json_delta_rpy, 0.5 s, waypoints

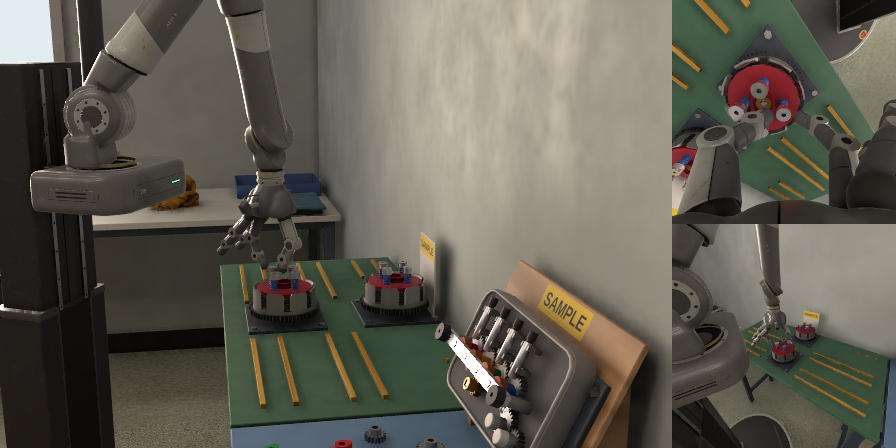R 334 208 130, 0 1 -100, -95 30 0, 28, tips 0 -27 176, 30 125 157, 0 25 178, -30 125 157. Base. Camera 1012 -1365 594, -31 93 -22, 95 32 -1

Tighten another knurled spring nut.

{"arm": {"position": {"x": 0.1, "y": -0.1, "z": -4.6}, "rotation": {"roll": 0.0, "pitch": 0.0, "yaw": 5.7}, "grip": 0.14, "thumb": {"thumb_x": 0.0, "thumb_y": 5.0, "thumb_z": 0.0}, "index": {"index_x": 0.0, "index_y": 0.6, "index_z": -0.2}, "middle": {"middle_x": 0.0, "middle_y": -4.0, "middle_z": 0.0}, "ring": {"ring_x": 0.0, "ring_y": 0.2, "ring_z": 0.4}}, "base": {"forward": -0.1, "left": 0.0, "turn_left": 0.0}}
